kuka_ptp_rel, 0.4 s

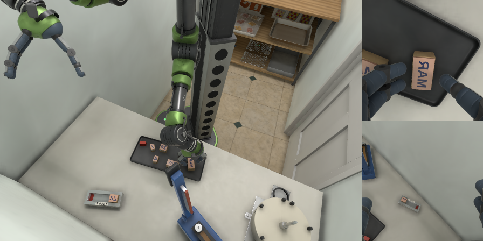R joints -45 50 71 54 -111 33, 472 393 542, 6 81 -59, 94 15 31, 126, tips 0 -75 146, 12 74 147, -12 74 147. L joints 70 -12 88 -40 -84 -72, 109 509 50, 0 3 -100, -99 16 0, 42, tips 0 30 146, 12 -29 146, -12 -29 146. Torso joints 825. Base. Camera 231 835 896, -12 -54 -83, -98 21 1

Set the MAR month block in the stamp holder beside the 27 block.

L: PTP_REL {A1 0.15, A2 0.69, A3 -2.15, A4 0.13, A5 0.97, A6 0.73}
L: GRIP(41.8)
